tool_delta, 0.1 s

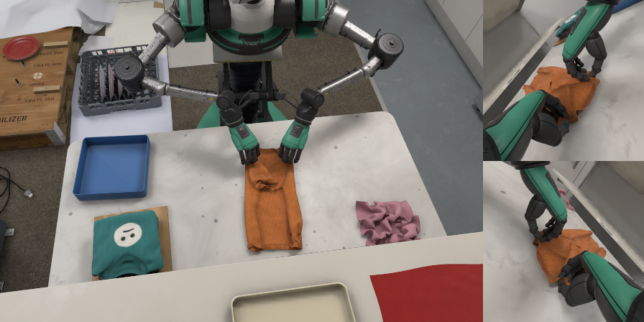R 47 1078 705, 4 100 -6, 59 -7 -81, 1, tips 17 46 118, 21 61 123, 4 64 123, -12 65 121, -28 67 110. L 175 1078 708, -3 100 -7, 49 8 87, 2, tips 17 -44 119, 21 -59 123, 4 -63 123, -12 -63 121, -28 -65 109. Base. Camera 1093, 1 85 53, 100 -2 0

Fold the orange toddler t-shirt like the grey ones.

R499501502500500500499t500508497i500491498m500497500r500496500l500496500 L500499503500500500498t500495499i500506498m500504500r500504500l500503500 B500500500
